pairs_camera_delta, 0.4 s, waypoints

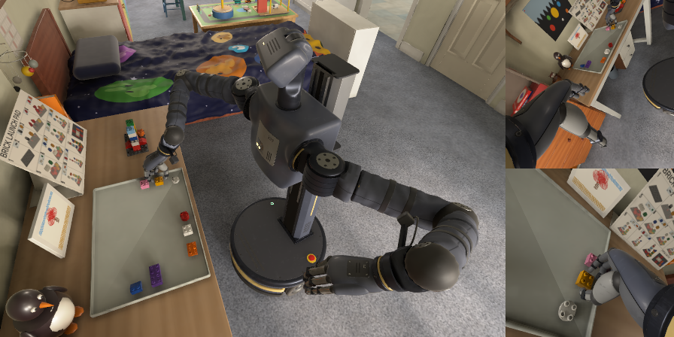R -389 42 1130, -1 67 74, -95 23 -22, 22, tips 15 21 124, 15 73 125, 6 43 74, -10 40 65, -21 39 59. L 184 253 609, -2 67 74, 96 22 -17, 96, tips 15 12 123, 21 -106 124, 4 -106 125, -13 -107 122, -28 -104 102. Base. Camera 902, 2 -67 -74

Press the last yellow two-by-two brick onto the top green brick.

R: position x=+0 y=+3 z=+2 rotation rx=+0.0 ry=-0.1 rz=+0.0 grip=-9 thumb thumb_x=+0 thumb_y=+5 thumb_z=+0 index index_x=+0 index_y=-5 index_z=+0 middle middle_x=+0 middle_y=+0 middle_z=+0 ring ring_x=+0 ring_y=+0 ring_z=+0 little little_x=+0 little_y=+0 little_z=-1 | L: position x=+0 y=+0 z=+0 | base forward=+0 left=+0 turn_left=+0.0
